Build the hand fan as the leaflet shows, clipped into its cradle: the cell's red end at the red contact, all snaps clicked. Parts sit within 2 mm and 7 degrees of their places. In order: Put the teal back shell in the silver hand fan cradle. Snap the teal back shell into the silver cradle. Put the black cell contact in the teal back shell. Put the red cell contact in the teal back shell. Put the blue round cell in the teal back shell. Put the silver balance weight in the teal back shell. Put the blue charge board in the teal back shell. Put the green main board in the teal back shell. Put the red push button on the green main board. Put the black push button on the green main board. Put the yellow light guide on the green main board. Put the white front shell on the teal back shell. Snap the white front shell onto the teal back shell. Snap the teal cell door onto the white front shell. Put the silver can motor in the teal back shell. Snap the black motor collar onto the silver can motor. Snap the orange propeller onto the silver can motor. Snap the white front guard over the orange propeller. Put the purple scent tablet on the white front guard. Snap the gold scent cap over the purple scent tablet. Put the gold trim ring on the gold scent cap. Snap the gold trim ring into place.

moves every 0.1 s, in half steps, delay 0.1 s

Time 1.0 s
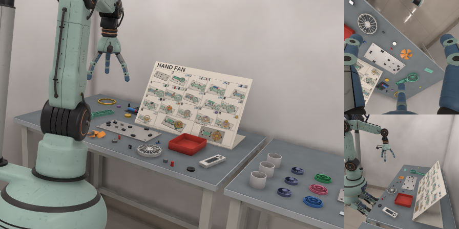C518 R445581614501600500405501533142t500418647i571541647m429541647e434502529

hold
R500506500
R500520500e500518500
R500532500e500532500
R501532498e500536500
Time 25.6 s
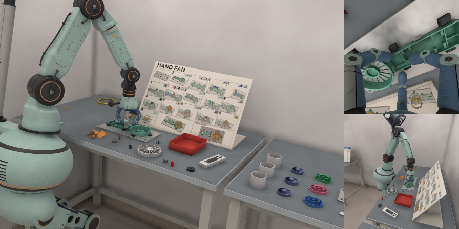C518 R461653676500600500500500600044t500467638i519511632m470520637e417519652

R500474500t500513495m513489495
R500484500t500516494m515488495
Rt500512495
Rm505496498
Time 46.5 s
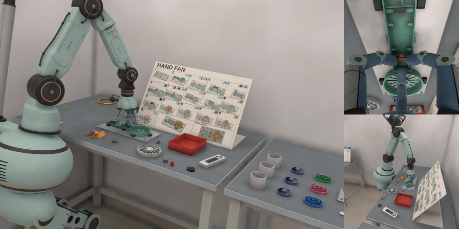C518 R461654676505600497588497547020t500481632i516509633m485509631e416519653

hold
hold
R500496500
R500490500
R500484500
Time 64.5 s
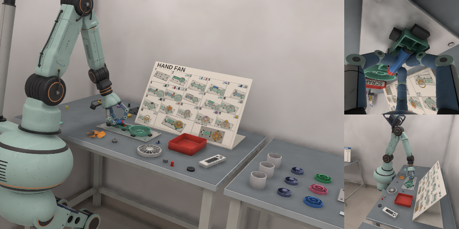C518 R450653684543590496545483588019t500480632i513509632m486509633e404517657

R503502497507500522500
R503504497506502525500
R504504499506502525500
R504504501504500525500
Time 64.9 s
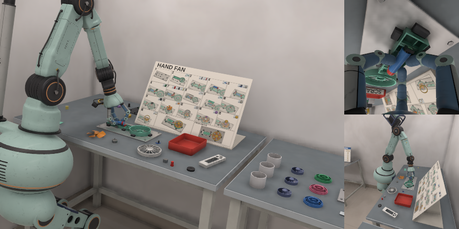C518 R451654684529596499548486587019t500480632i513509632m486509633e406516654

R506504500502500524500
R504504499502500524500
R502502501503498516500
Rt500502499i499498498m502498498
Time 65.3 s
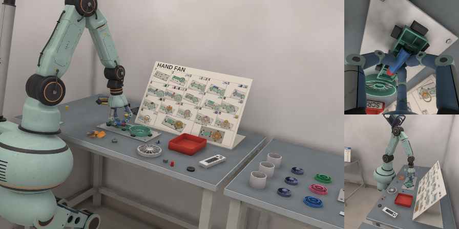C518 R452655684512599501551493586019t500480632i514509633m486509633e410518654

hold
hold
hold
hold
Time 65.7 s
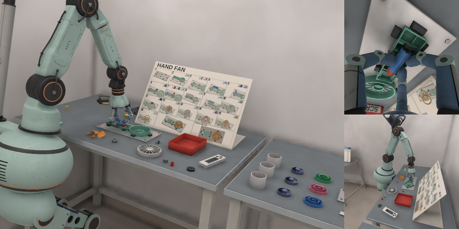C518 R452655684510600502550494586019t500480632i513509632m487509632e410518654

hold
Rt500501500i500499500m500499500
Rt500501500i499500500m500500501
Rt500498500i502501500m498501500
Rt500495500i504502500m496502500
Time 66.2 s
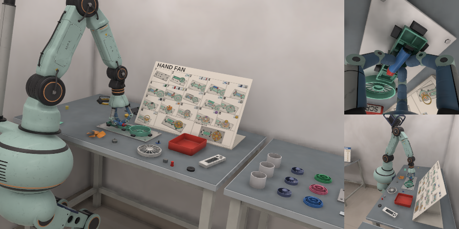C518 R452655684510600502550494586019t500480632i513509632m487509632e410518654

Ri505502500
Rt500495500m497502500
Ri502501500m498501500
R500502500t500497501
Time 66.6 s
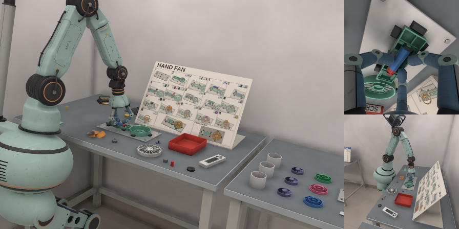C518 R452655684510599502550494586027t500476632i517511632m483511632e410518654

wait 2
R500500500
R500496500
R500492500
R500484500t500501500i502501500m498501500
